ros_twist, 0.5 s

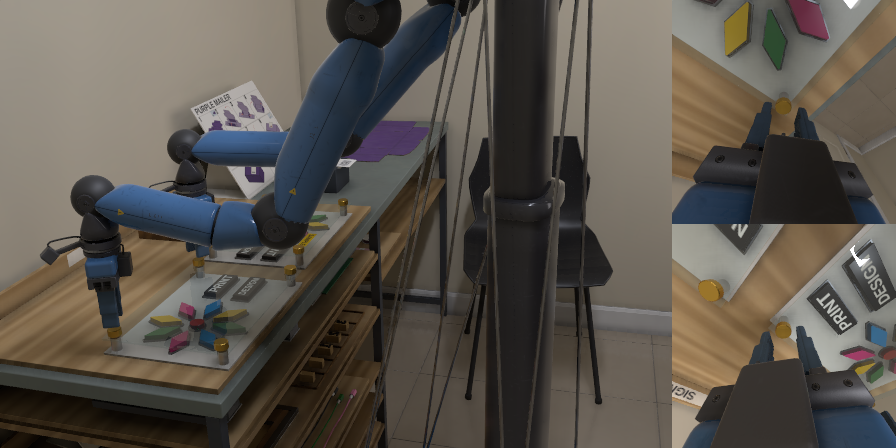R 566 64 905, 0 1 -100, -89 45 0, 35. L 523 385 906, 1 1 -100, -56 83 0, 35. Base. Camera -429 1335 1533, 43 -83 -35, -90 -44 -5

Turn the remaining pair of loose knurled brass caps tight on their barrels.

right_twist: {linear: {x: -0.065, y: -0.037, z: 0.147}, angular: {x: 0.23, y: -0.42, z: 0.00}}
right_gripper: {position: 0.035}
left_twist: {linear: {x: -0.075, y: -0.027, z: 0.147}, angular: {x: 0.17, y: -0.45, z: 0.00}}
left_gripper: {position: 0.035}
cmd_vel: {linear: {x: 0.000, y: 0.000}, angular: {z: 0.000}}
